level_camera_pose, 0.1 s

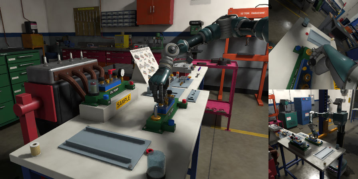R 118 288 811, 1 100 -1, -58 0 -81, 19, tips 9 28 124, 25 60 125, 7 64 125, -10 43 56, -22 41 51. Base. Camera 392, 0 28 96, 100 1 0
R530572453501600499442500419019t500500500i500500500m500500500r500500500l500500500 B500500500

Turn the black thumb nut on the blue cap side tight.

R529572453500600499442500419005t512527491i497489496m499488495
